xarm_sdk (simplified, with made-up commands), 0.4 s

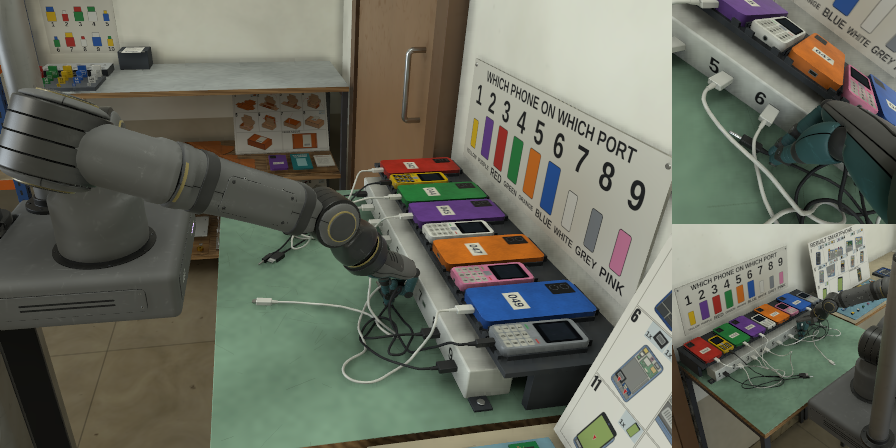R 487 -108 14, 0 26 -97, 100 2 0, 0, tips 10 36 105, 16 42 105, 5 38 55. Base. Camera 297 -776 502, 14 88 -46, 99 -15 1
arm.set_servo_cartesian([487.0, -108.4, 13.6, 179.9, -15.0, 91.1])
arm.set_gripper_position(0)
arm.move_thumb(10.5, 36.3, 105.3)
arm.move_index(15.8, 41.6, 105.2)
arm.move_middle(5.0, 37.6, 54.9)
base.move(0.0, 0.0, 0.0)

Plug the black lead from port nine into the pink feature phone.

arm.set_servo_cartesian([488.1, -137.1, 16.0, 179.8, -15.0, 91.1])
arm.set_gripper_position(2)
arm.move_thumb(13.4, 46.3, 102.8)
arm.move_index(15.7, 35.7, 102.7)
arm.move_middle(5.0, 37.2, 54.6)
base.move(0.1, 0.1, 0.0)
